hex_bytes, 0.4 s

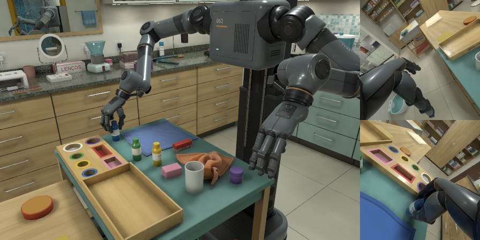R -292 485 1070, -1 100 0, -81 -1 -59, 26, tips 17 23 124, 25 66 125, 6 66 125, -13 41 63. L 207 340 565, -1 100 0, 71 0 70, 96, tips 17 13 122, 29 -106 123, 6 -107 125, -18 -107 121. Base. Camera 544, -1 39 92, 100 2 0

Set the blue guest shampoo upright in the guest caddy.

8198116AE800800800E177FE8157FB8007F37F98007F17FE7FF8007D8800800800800800800000800800800800800800800800800800800800800800800
